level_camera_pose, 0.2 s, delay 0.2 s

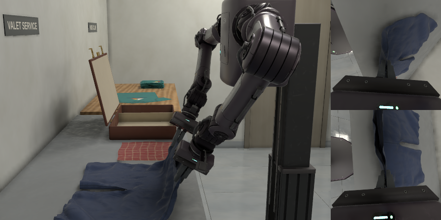R 34 443 1399, -44 82 -38, -88 -47 -1, 3. L 40 444 1071, -44 82 37, -88 -47 0, 3. Base. Camera 571, 0 21 98, 100 0 0
R509611600456582462412453499003 L510611518456582537412453500003 B500500500

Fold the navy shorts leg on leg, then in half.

R508611600457582462412453499000 L509611518457582537412453500000
